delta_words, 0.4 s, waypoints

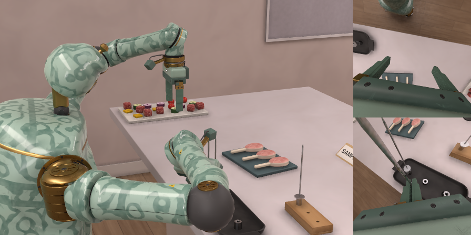R 80 630 1349, 32 70 64, 89 0 -45, 3. L -13 511 1693, 0 100 0, -27 0 96, 110. Base. Camera 734, 0 32 95, 100 1 0

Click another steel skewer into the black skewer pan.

R right 19 down 2 away 1 tipaway 0 close 3 L right 0 B500500500
